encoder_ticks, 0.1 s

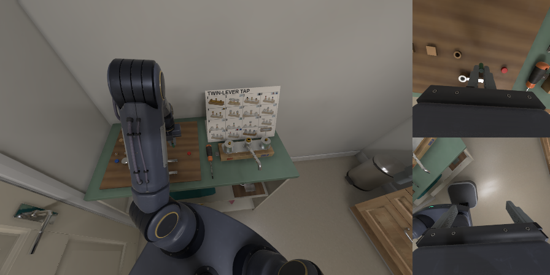R joints 28 -6 23 82 -18 101 -9, 332 -350 1287, 0 0 -100, 0 -100 0, 110. L joints -12 29 -50 110 8 39 -3, 381 392 951, 0 0 -100, 56 -83 0, 11. Torso joints 576. Base. Head 25 52. Camera 40 32 1583, 56 27 -78, 43 -90 0
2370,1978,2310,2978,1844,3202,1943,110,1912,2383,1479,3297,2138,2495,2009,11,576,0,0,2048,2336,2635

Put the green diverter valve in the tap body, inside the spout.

2370,1977,2309,2980,1845,3201,1942,110,1824,2393,1488,3294,2121,2516,2041,0,577,0,0,2048,2336,2635
